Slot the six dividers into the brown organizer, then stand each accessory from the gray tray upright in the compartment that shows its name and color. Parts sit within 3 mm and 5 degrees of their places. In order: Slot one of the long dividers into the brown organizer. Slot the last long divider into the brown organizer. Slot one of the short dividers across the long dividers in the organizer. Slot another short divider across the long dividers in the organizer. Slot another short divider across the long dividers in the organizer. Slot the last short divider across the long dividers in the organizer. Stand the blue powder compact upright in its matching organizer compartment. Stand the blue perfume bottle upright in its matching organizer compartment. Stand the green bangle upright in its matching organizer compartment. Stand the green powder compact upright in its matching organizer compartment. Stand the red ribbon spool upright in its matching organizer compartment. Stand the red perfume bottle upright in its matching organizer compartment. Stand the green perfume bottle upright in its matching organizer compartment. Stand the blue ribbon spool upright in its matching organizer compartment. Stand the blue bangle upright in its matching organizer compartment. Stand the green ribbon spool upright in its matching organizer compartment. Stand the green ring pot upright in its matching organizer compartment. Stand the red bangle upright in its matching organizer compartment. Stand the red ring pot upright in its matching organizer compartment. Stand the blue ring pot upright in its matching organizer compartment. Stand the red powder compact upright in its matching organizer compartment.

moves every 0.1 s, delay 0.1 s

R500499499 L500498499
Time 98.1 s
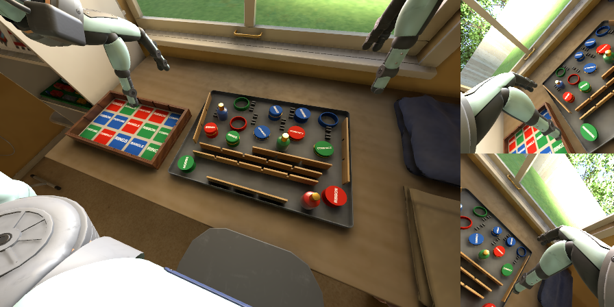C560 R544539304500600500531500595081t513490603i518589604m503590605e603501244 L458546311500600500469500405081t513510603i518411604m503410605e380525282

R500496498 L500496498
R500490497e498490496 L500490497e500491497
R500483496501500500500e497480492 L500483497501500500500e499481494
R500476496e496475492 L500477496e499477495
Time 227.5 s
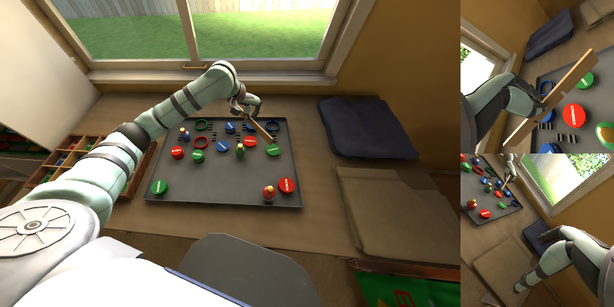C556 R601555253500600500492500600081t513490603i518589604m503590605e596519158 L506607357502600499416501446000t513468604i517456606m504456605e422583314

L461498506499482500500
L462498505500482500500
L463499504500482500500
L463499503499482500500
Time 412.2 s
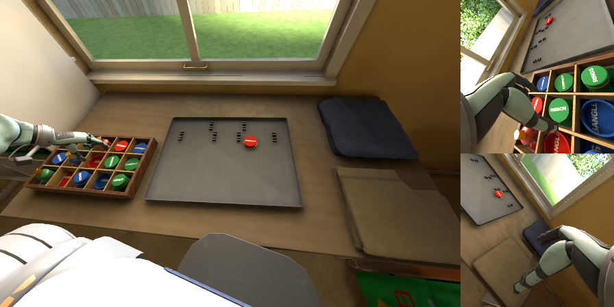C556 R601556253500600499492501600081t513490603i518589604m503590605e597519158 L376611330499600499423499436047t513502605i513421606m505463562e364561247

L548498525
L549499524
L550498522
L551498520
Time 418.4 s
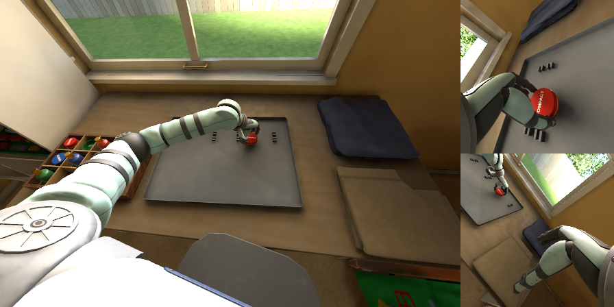C556 R601555253500600499492500600081t513490603i518589604m503590605e596519158 L510627353500600500423500436035t513494604i513429605m505463556e422585313

L473459506
L458470510
L449481510m500500498e462486489
L445489509
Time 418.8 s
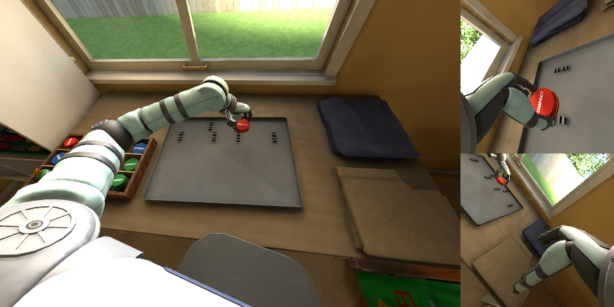C556 R601555253500600500492500600081t513490603i518589604m503590605e596519158 L499612356500600500423500436035t513494604i513428605m505463555e413578313

L444494508
L445497507
L445498505
L444498503
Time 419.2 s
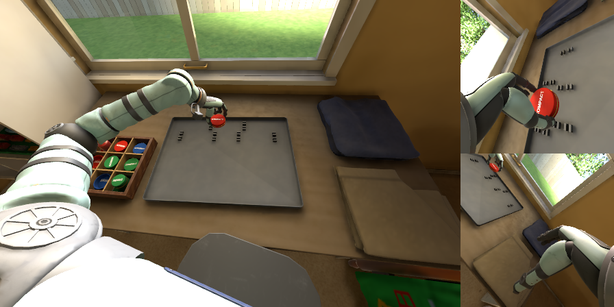C556 R601555253500600500492500600081t513490603i518589604m503590605e596519158 L473610359500600500423500437035t513494604i513428605m505463553e392570302

L444499500
L445499499
L445498497
L445499495e479483474
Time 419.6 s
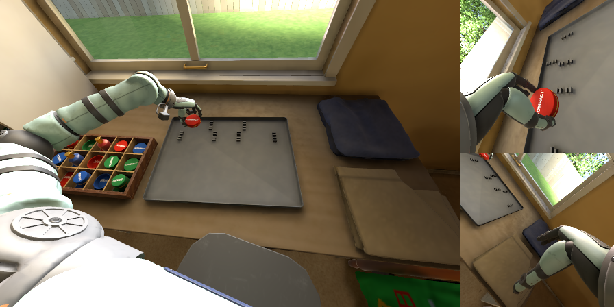C556 R601555253500600500492500600081t513490603i518589604m503590605e596519158 L448610360500600500423500436035t513494604i513428605m505463553e379562290

L445499494
L445499492
L446498490
L446499489
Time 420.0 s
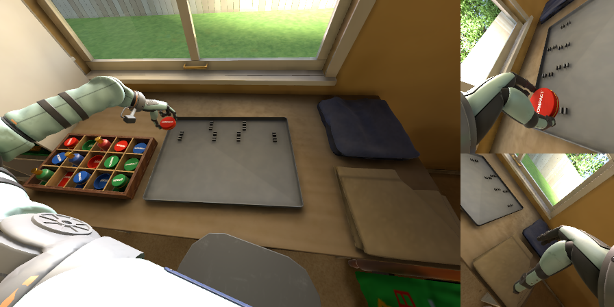C556 R601555253500600499492500600081t513490603i518589604m503590605e597519158 L424610357500600500423501436035t513494604i513428605m505463553e372553278

Re501500501 L446499487e489495475
Re501500502 L446499485e490504475
L447499483e490508476
Re500498500 L447499481e492510476
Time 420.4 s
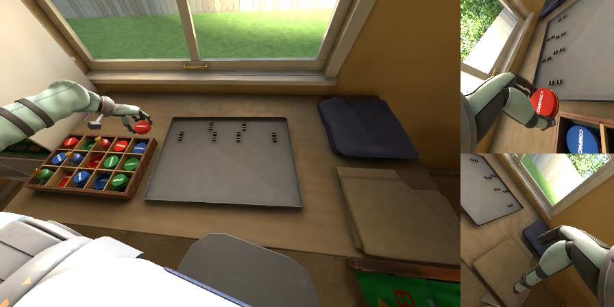C556 R601555253500600499492501600081t513490603i518589604m503590605e597519158 L404609352500600500423501436035t513494604i513428605m505463553e368552270

L447500479e493510478
L449500478
L450500477
L450500475
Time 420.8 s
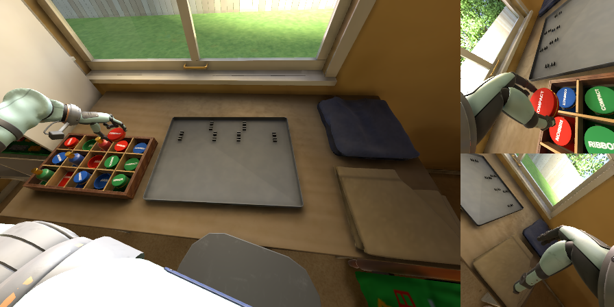C556 R601555253500600499492501600081t513490603i518589604m503590605e597519158 L381609344501600501423501437035t513494604i513428605m505463553e366556260

L450500473
L451500471
L453500470e499510492
L454501468e500511493
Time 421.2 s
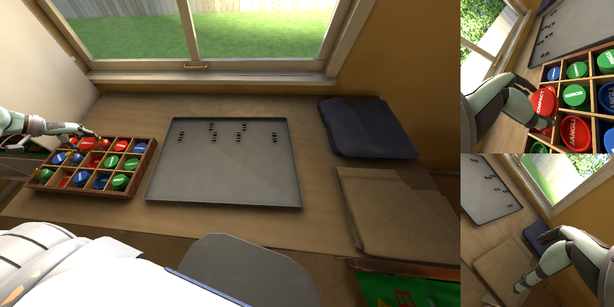C556 R601555253500600499492500600081t513490603i518589604m503590605e597519158 L357609332500600501423501437035t513494604i513428605m505463553e365561252

L454503466e501514497
L457506467e502514502
L465514470e502515507
L473523476
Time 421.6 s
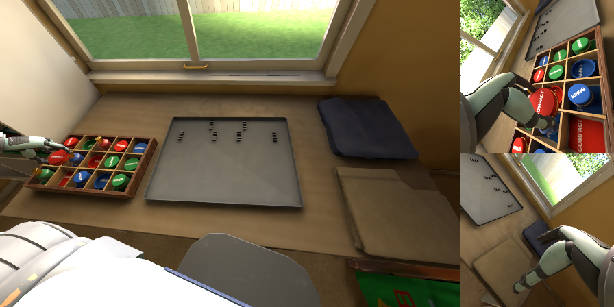C556 R601555253500600500492500600081t513490603i518589604m503590605e597519158 L337611318500600501423501436035t513494604i513428605m505463553e365567252

L486528486
L497528494
L501517498
hold
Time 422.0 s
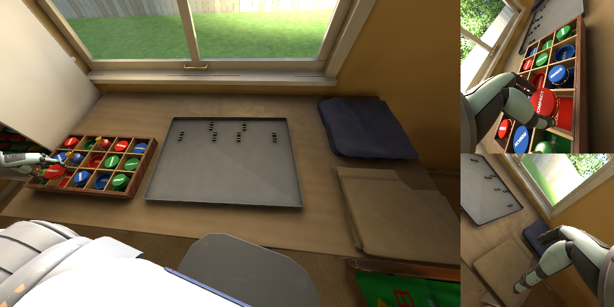C556 R601555253500600499492501600081t513490603i518589604m503590605e597519158 L332623313500600501423501436035t513494604i513428605m505463553e367572255

hold
hold
hold
hold
L502498499
